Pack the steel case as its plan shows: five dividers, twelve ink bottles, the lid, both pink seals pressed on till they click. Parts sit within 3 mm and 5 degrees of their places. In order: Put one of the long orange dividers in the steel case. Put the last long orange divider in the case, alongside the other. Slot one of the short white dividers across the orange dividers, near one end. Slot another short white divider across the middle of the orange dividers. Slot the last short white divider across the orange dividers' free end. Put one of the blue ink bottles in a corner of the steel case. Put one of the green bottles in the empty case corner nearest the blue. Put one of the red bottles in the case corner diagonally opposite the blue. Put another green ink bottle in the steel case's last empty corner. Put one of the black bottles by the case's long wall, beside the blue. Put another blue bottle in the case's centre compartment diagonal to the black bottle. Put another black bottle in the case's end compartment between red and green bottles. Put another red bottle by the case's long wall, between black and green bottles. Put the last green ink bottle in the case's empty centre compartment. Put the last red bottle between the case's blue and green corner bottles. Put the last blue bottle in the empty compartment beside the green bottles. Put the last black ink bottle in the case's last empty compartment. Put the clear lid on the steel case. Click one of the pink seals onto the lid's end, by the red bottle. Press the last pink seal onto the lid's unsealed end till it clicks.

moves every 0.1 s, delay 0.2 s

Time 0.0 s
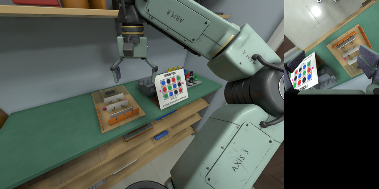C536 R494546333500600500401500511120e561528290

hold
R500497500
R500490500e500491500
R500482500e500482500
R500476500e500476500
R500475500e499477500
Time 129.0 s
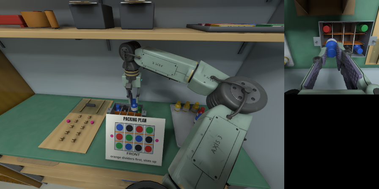C536 R488586354501600499401501513022e560542303

R497501500
hold
hold
hold
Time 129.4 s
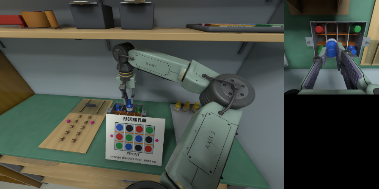C536 R483587354500600500401500512022e558542306

R501503500
R501508499
R500516499
R500521500
R500526500
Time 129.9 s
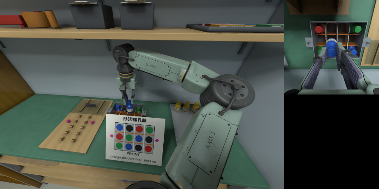C536 R483588354500600500401500512022e558543306

R500527500
R500527499
R500525500
R501520500
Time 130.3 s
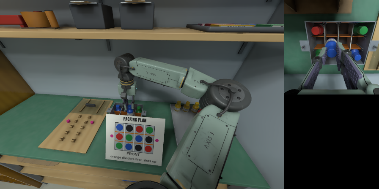C536 R483599354500600500401500512022e560548307

R500514500
R500511500
R500509500
R500505500
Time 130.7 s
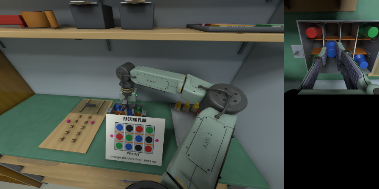C536 R483607354500600500401500512022e561552308

R500502500
hold
hold
R500501500500500500510
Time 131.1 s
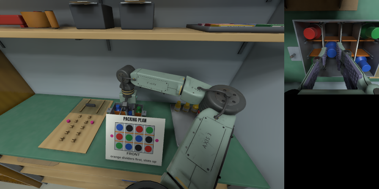C536 R483610354500600500401500512022e561553308

R500501500500500500505
hold
hold
hold
hold
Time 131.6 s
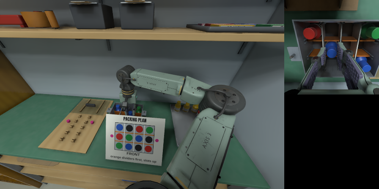C536 R483610354500600500401500512028e561553308

R500487500
R500474500500500500511
R502470499e497484495
R506475498500501500500e499486493
R516484497500503500500
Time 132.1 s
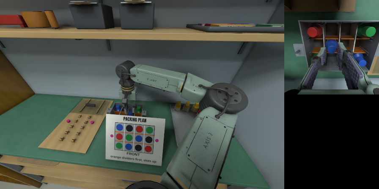C536 R483602354500600500401500512033e561549307

R526495493499506500500
R539500490500509500500
R547501487500511500500
R552500485500512499500
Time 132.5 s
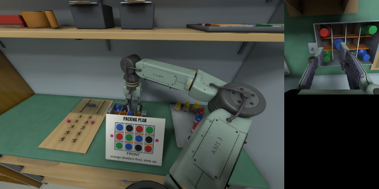C536 R491598352500600500402500518039e564547302

R551500484499512499500
R550500483499512500500
R549500482500512500500e522503455
R549500480500512500500e518502454
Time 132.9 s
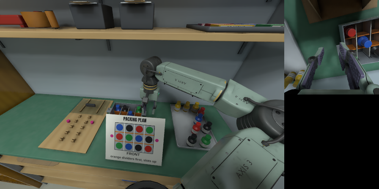C536 R513598345500600500406500535039e577549286

R549500478499512499500
R547500477499511499500
R546500475500511500500
R546500472500512500500
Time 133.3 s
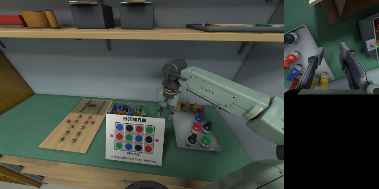C536 R533598337500600500414500551039e585551267

R543500470499512499500
R543502469499512499500
R539504471500511500500e500508456
R530507478500508500500e499507466
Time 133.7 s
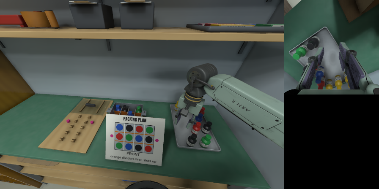C536 R553598324500600500424500565039e589555246

R520508486499505499500
R510506494
hold
R500500500500500500500
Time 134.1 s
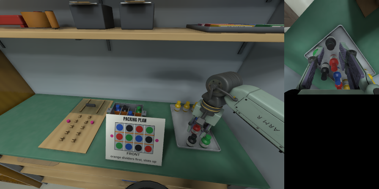C536 R564601316500600500431500572039e589559232

hold
R499501500
R499509500
R499516500
R499517500
R500514500
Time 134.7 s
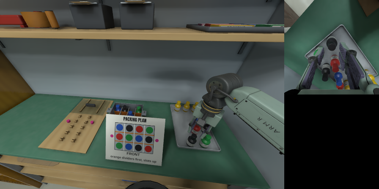C536 R564602316500600500431500572039e589560231

R500511500
R500510500
R500507500
hold
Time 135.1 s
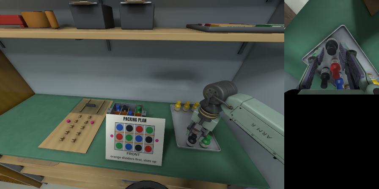C536 R564609316500600500431500572039e590563231

hold
R500499500500500500480
R500500501
hold
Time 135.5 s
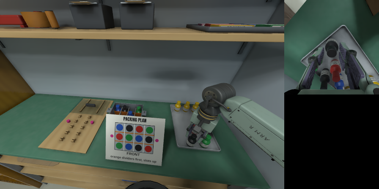C536 R564610316500600500431500572038e590564230

hold
hold
hold
hold
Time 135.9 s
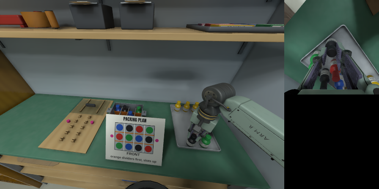C536 R564610316500600500431500572023e590564231

R500500500500500500494
hold
hold
hold
hold
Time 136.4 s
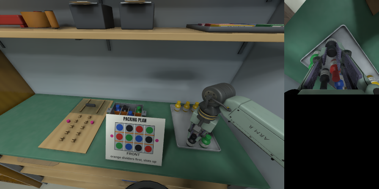C536 R564610316500600500431500572022e590564231

R500486500
R499471501500501500500
R494458504500502500500
R489453509500503500500
R482458516500504500500e492468524
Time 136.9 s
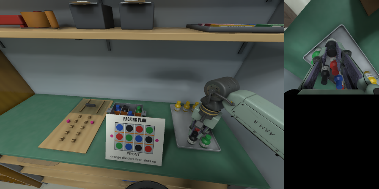C536 R563600317500600500432500573022e589558232

R474468522500506500500
R466480528500509500500
R461489532500510500500e494486545
R458496533500510500500e495495550
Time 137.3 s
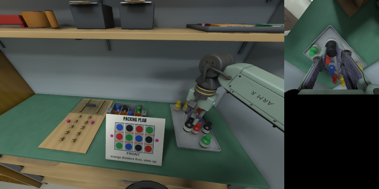C536 R555586324500600500437500578022e587548240

R455500531500511500500
R451500528501511500500
R451500524501511500500e487498545
R450500522501511501500e485500545
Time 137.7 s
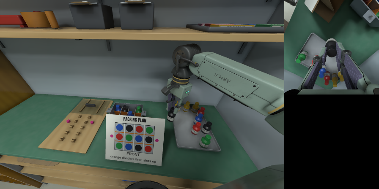C536 R536585337501600499451501587022e583543260

R449501521500511501500e482501546
R448500519500511500500e479500545
R449500517501510500500e477499541
R455500514501509501500e479505537
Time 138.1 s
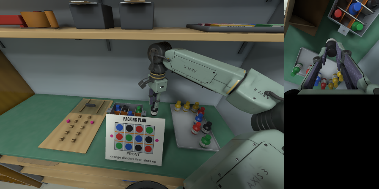C536 R515585347500600499465501594022e576541280

R463501510501508501500e482507530
R476504506500505500500
R486506504500503500500
R495504502
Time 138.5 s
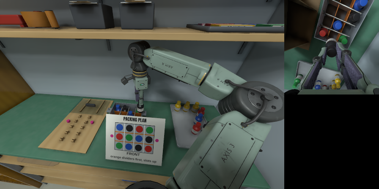C536 R497585352500600500477500597022e567542296

R499502500
hold
hold
hold
R500503500
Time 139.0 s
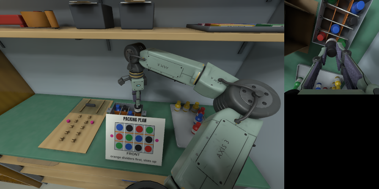C536 R495587353500600500479500598022e565543298

R500508500
R500516500
R500521500
R500525500
R501527500
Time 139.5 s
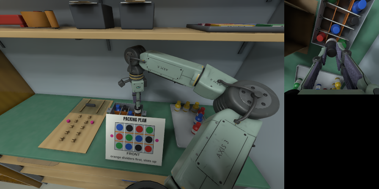C536 R495590353500600500479500598022e565544299

R500527500
R500526500
R500520500
R500515500
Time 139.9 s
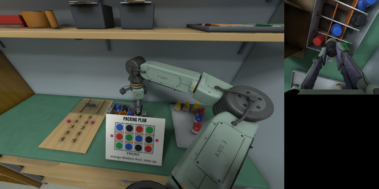C536 R495601353500600500479500598022e567549300

R500511499
R500509499
R500505500
hold
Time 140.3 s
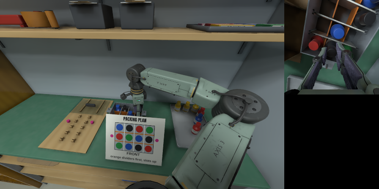C536 R495609353500600500479500598022e568552300

hold
R500500500500500500510
R500500500500500500505
hold
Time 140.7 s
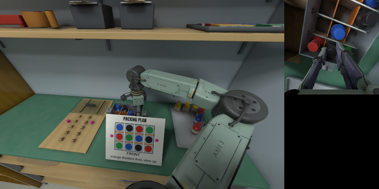C536 R495610353500600500479500598022e568553301

hold
hold
hold
R500487500
R501474500500500500511
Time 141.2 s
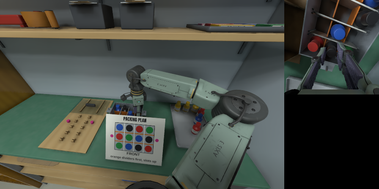C536 R495610353500600500479500598027e568553301

R503470500
R507475498500499500500
R519486496500497500500
R532495493500494500500
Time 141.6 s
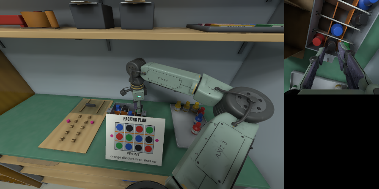C536 R496600353500600500478500598037e568549299

R544500490500492500500
R551500488500491500500
R554500487500490500500
R553500487499490500500
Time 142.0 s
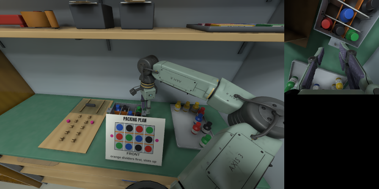C536 R513598348500600500468500595038e578552287

R553501488499490499500e518510464
R554501488500490499500e514498458
R553501488500490500500e511497459
R553501488500491500500e509502464
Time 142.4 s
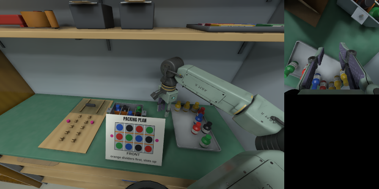C536 R533598344500600500456500590038e585556274

R554502488500490499500e506498464
R554502487500490499500e504497466
R553502487500490499500e504504472
R551504488500491500500e504509477
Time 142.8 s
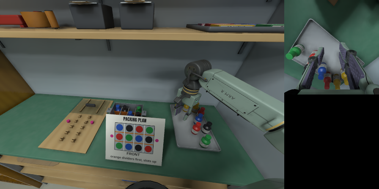C536 R556599338500600500443500582038e589556258

R541505491499493500500e501501482
R528505494500495499500e497490487
R514503497500497499500
hold
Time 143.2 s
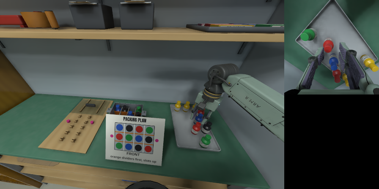C536 R575600334499600500434500575038e590558247

hold
hold
hold
R499509500
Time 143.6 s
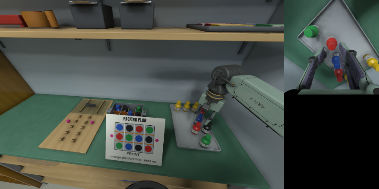C536 R577601333500600500433500574038e589556245

R499517500
R500518500
R500514500
R500512500
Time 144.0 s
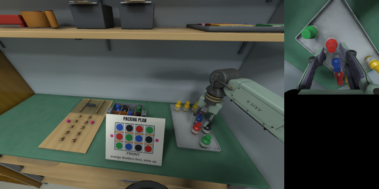C536 R577605333500600500433500574038e590557245

R500510500
R499506500
hold
hold
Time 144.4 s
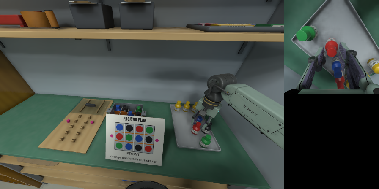C536 R577610333500600500433500574038e590560245

R500500500500500500480
hold
hold
hold
hold
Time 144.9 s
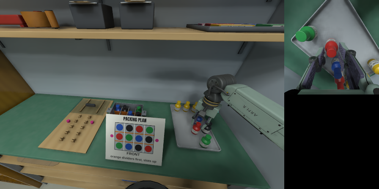C536 R577610333500600500433500574030e591560245

hold
hold
R500500500500500500494
hold
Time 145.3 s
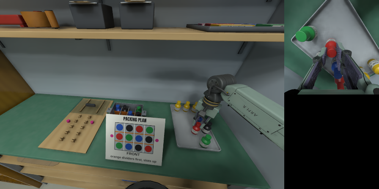C536 R577610333500600500433500574023e591560245

hold
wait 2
R500486501
R498470502500499500500
R491458505500497499500
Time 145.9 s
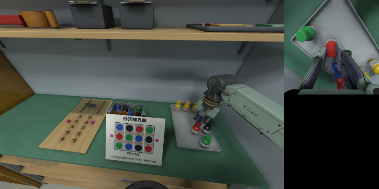C536 R577610333500600500433500574023e591560245

R483456509500494499500
R472461516500490500500
R463470521500487500500
R455482525500485500500
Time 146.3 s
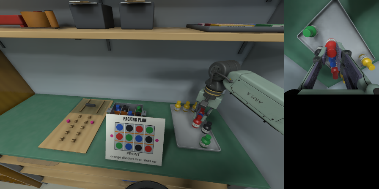C536 R573595335501600500430500571023e588553248

R452491526500484500500e490491539
R449497527500483501500e488492540
R448499526500482501500
R448500523500482500500
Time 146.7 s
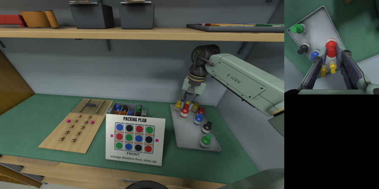C536 R553586347500600500415500552023e583547267

R448500521500483500500
R446500518501483500500
R445500516501482501500
R444500514500482501500
